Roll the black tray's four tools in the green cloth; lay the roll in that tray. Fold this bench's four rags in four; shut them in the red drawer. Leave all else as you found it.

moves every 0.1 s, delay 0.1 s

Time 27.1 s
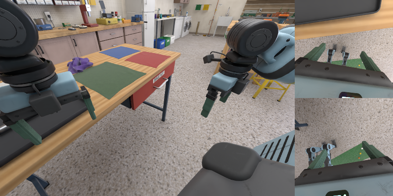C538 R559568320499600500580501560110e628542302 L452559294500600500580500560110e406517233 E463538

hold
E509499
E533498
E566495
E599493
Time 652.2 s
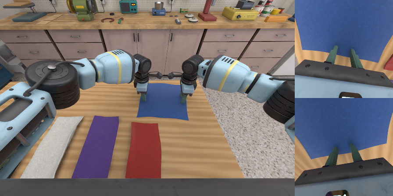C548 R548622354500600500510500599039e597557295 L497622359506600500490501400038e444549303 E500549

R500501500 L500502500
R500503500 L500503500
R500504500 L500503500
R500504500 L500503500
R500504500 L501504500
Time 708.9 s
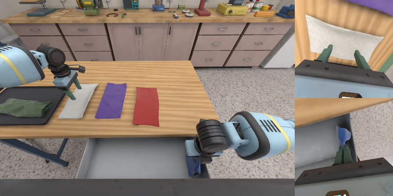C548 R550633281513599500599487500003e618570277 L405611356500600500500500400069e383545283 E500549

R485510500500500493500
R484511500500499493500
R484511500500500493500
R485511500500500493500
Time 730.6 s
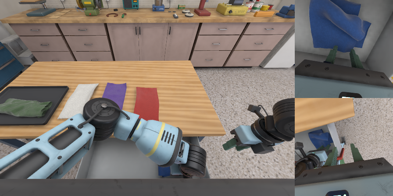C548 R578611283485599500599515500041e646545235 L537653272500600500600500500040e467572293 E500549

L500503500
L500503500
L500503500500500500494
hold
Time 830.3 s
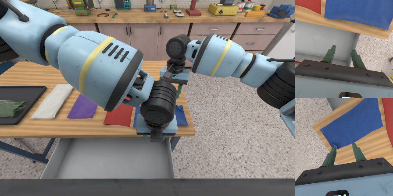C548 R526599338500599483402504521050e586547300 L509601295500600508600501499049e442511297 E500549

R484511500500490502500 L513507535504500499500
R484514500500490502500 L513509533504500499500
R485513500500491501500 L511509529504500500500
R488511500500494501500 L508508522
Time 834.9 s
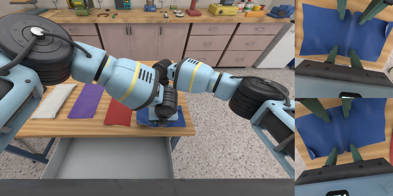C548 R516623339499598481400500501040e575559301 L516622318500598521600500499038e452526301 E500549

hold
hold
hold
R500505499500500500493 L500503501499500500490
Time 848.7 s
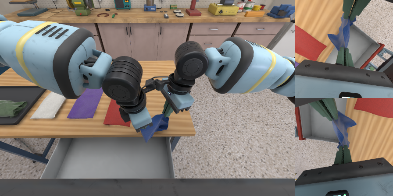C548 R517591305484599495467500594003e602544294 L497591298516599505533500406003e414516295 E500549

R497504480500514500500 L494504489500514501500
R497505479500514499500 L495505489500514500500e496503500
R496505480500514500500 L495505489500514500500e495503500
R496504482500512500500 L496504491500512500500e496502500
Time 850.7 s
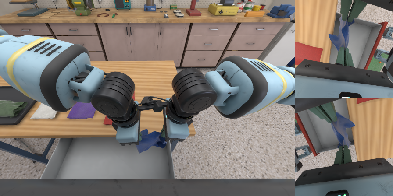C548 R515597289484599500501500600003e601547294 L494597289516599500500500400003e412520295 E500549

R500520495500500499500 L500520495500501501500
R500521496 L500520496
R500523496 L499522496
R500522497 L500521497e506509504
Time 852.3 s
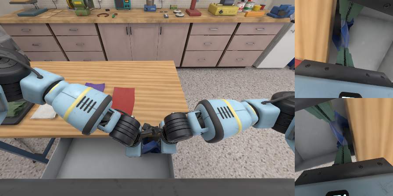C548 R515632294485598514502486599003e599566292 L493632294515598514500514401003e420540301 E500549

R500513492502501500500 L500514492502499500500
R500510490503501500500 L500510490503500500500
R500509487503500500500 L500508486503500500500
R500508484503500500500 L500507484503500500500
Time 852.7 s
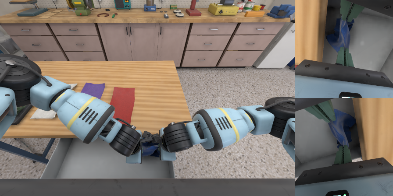C548 R515637289485597518502482598003e599570291 L493637289515597517501517402003e422545302 E500549

R500508482 L499508482502500500500
R500508483502500500500 L499508483
R500509484 L500508483
R500509485 L500508484
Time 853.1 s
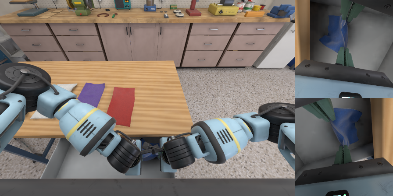C548 R515640282485597520502480598003e597575289 L493640282515597519501519402003e424551302 E500549

R500510484e495508499 L500510484e508512500
R500510485 L500510485e508511500
R500510485 L500510484e507513499
R500511484499500500500 L500510484e506514499
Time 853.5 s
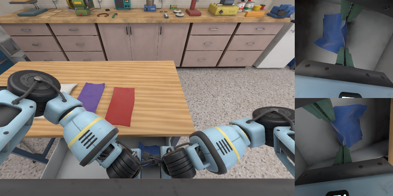C548 R515645275485597520502480598003e596578289 L493645275515597519501519402003e427557302 E500549

R500511483498500500500 L500511484499500500500
R500512483497500500500 L500511484497500500500
R500510485497500500500 L500510485497500500500
R500509487497500500500 L500509487497500500500
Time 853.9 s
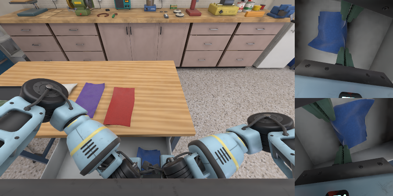C548 R515649268485597516502484599003e595583286 L493649268515597516501516401003e429563301 E500549

R500507490496500500500 L500507489496500500500
R500506491496500500500 L500505491496500500500
R500505493497500500500 L499504493497501500500
R500504495498500500500 L499503495497501500500
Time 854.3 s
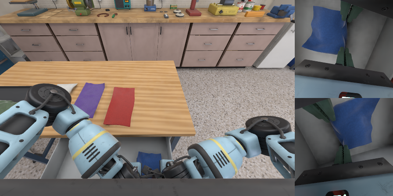C548 R515652264485598511502489599003e595585285 L493652264515598511500511401003e429565300 E500549

L500502497
hold
L500500500
hold
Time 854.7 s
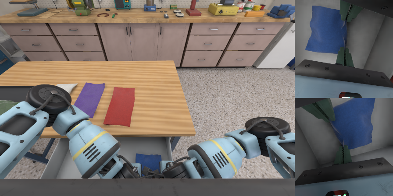C548 R515652264485598510502490599003e595585285 L493652264515598510500510400003e429566300 E500549

hold
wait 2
R500500499499499499510 L500499499499500500506
R500499497497499499515 L500499497498500500515
R500499495495499500500 L500499496497500500500
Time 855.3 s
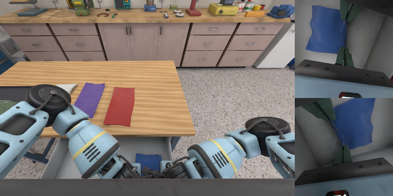C548 R515652263485598509501491600017e594585285 L493652263515598509500509400014e429565300 E500549

R500499493494499500506 L500499493495500500506
R500499490493500500500 L500498490493500500500
R500498487492500500500 L500498487491501500500
R500498483492499500500 L500498484492501501500e502498501
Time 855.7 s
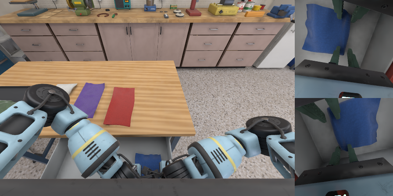C548 R515652260485599500501500600024e595585285 L493652260515599500500500400024e427565300 E500549

R500498481493499500500 L500497482494500501500e504500500
R500497483494500500500 L500496483494500500500e502501500
R500494488495500500500 L500494488495501500500
R499486493495499500500 L500486493495501500500
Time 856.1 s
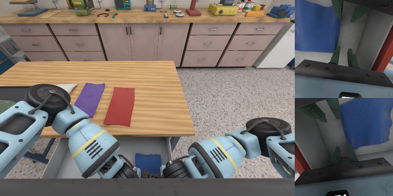C548 R515650253485598490500510599024e595586285 L493650253515598490499490400024e428565300 E500549

R499478497496499500503e500487507 L500478497496500500503
R499475500e499485509 L499475501
R498474505e499485509 L498475505
R497473512501501500500e499484510 L495474512501500500500
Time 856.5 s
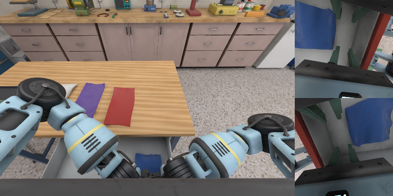C548 R515641252486598486499514599027e595581288 L493641252515598486499486401027e427557302 E500549

R496473518502501500503e499481510 L494474519502500500504
R496475521503500500500e500480510 L494476522503500500500
R497477523503500500503 L494478523503500500500
R497479525503500500500 L494480524503500500500
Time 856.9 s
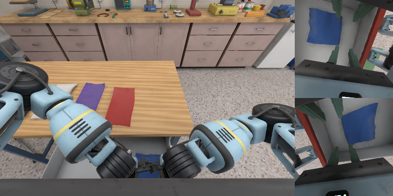C548 R513630260485598489499511599033e594572292 L490630260515598489499490401031e420545301 E500549

R497480526504500500503 L495481525504500500505
R498482526504501500500 L495483526504500500500
R498483526504501500503 L496484527504499500503
R498484526503500500500 L496485526504499500500
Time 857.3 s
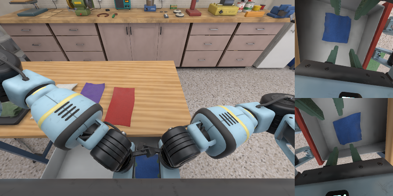C548 R512622271485599495500505600039e595565294 L488622271515599495499495400039e414536299 E500549

R498486524503500500500 L497487524504500500500
R499490520503500500500 L498490519
R499494514502500500500 L498493514502500500500
R500497507 L499497507
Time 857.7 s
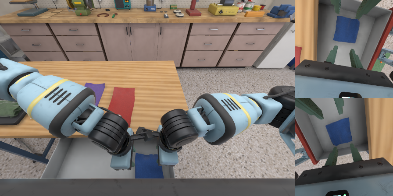C548 R512617280485599499500501600039e596561295 L487617280515599499499499400039e410531298 E500549

R500499502 L500499503
hold
hold
B500502500
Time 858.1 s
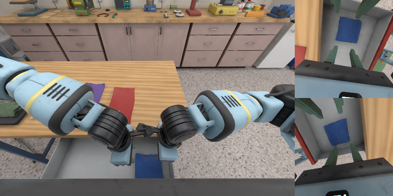C548 R511616281485599499500501600039e596561295 L487616281515599500500500400039e410531298 E500549

B500507500
B500513500
B500520500
B500526500
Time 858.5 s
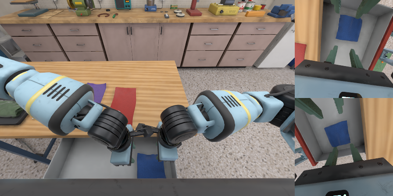C548 R511616281485599499500501600039e595561295 L487616281515599500500500400039e409531298 E500549

B500530500
L499500500 B500533500
B500534500
B500534500
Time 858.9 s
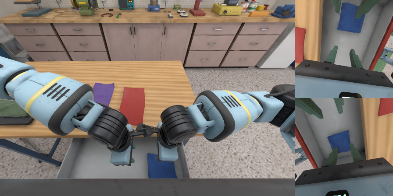C548 R511616281485599499500501600039e596561295 L487616281515599500500500400039e410531297 E500549

B500532500
B500528500
B500523500
B500517500
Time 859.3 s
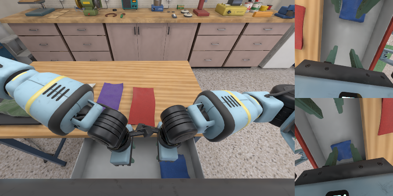C548 R512616281486599499500501600039e596561295 L487616281515599500500500400039e410531298 E500549

B500511500
hold
hold
hold
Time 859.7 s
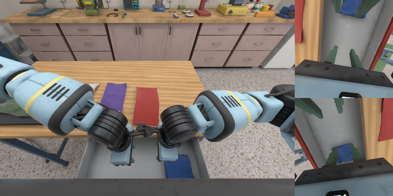C548 R512616281486599499500501600039e596561295 L487616281515599500500500400039e410531297 E500549

hold
hold
hold
hold
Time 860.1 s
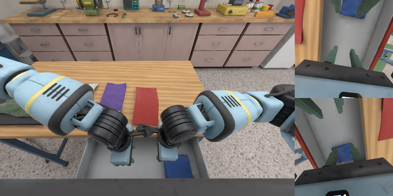C548 R511616281485599499500501600039e596561295 L487616281515599500500500400039e410531297 E500549

R500499501500500500504 L500499501500500500504
R500496506 L500496506
R500491513500500500503 L500492513500500500505
R500487520 L500488520
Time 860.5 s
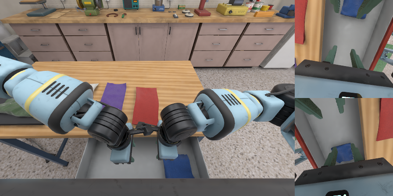C548 R511614285485599499500501600046e596559295 L487614285515599500500500400046e409530297 E500549

R499485526500500500504 L500486526500500500504
R499485530 L500486530
R499486532 L500486532
R500488532 L501488533
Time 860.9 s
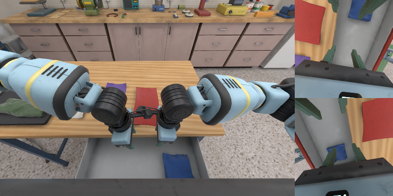C548 R511608298485599499500501600050e596555296 L487608298515599500500500400050e406527295 E500549

R499491532 L500491533500500501500e502496500
R499492535 L501493535e504496501
R498493538 L501493538
R498494539 L501495540500500501500
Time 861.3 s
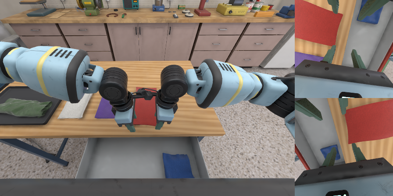C548 R510605312485599499500501600050e594553297 L487605312515599500499500400050e408527296 E500549

R498496539500501499500 L501496540
R499496539 L501496539501500501500
R499497537501500499500e486493506 L501497538501500501500e513502505
R500499534 L500501535e515504506
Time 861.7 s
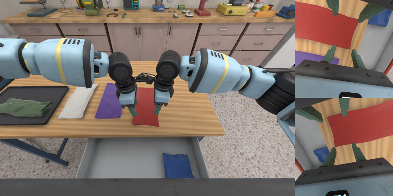C548 R509603328487599500500500600050e588551299 L487603328513599499499499400050e412529298 E500549

R501502532 L501503533e513507505
R500505531500500500500 L501505532e513509505
R500508530 L500507530
R500508524 L500508524
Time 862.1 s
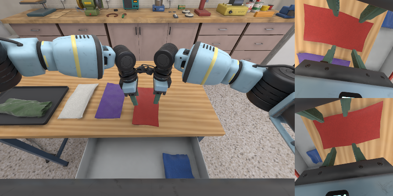C548 R509605342487599499500501600050e582551301 L488605342513599499499499400050e419533300 E500549

R500505518 L500505518
R501504509 L500504509
L500501503
hold
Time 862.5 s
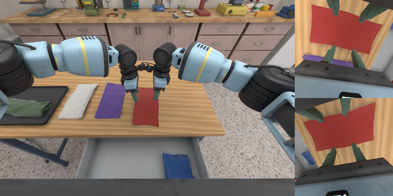C548 R510606347487599500500500600050e579551301 L487606347513599499499499400050e421535301 E500549

hold
R500504499 L500504500
R500508499 L500508501
R500513499 L501513501
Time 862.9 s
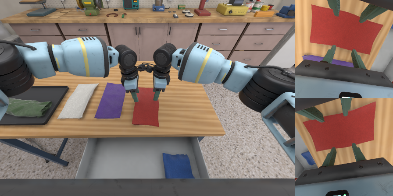C548 R510609346487599500500500600050e579552301 L488609347513599500499500400050e421536301 E500549

R501516499500500500497 L502516501500500500497
R501518498 L502518501
R501518497 L501518501501500499500e502507501
R500517497500500501500 L501518500
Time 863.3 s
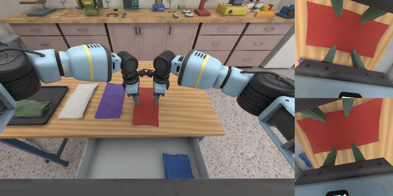C548 R510615346487599500500500600047e580556300 L488615347513599500499500400047e423540302 E500549

R500516498 L501515500
R501513499 L501513501
R501509499 L501509501
R500505499 L500505500
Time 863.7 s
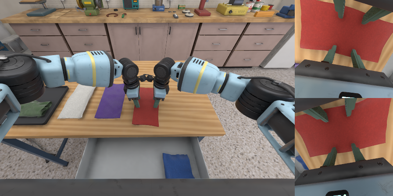C548 R510621345486599500500500600047e580559300 L489621348514599500499500400047e424543302 E500549

L500502500500500500497
hold
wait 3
R500501500
R500503500 L500502500500500500503
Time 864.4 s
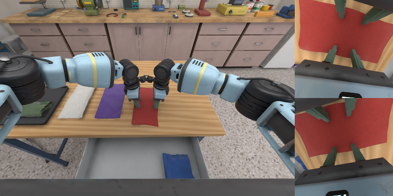C548 R510621345486599500500500600047e580560300 L489621348514599500499501400044e424543302 E500549

R500505500 L501504500
R499505500 L501506500
R499505500 L501506499500500500497
R499506500500500500497
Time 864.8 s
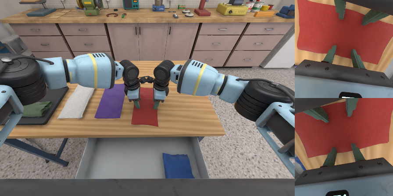C548 R510623345486599500500500600047e580561300 L489622348514599501499501400045e424544302 E500549

R499506500500500500490 L500505500500500500492
R500506500500500500490
hold
R501505501
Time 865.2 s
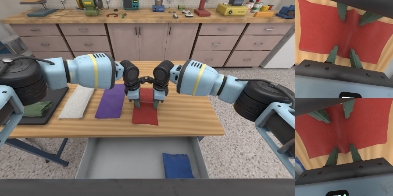C548 R510623345486599501500499600037e580561300 L489622348514599500499501400037e424544303 E500549

R501505501499500500494 L500505501500500500493
hold
hold
hold
R500505500500500500492 L500505501500500500492
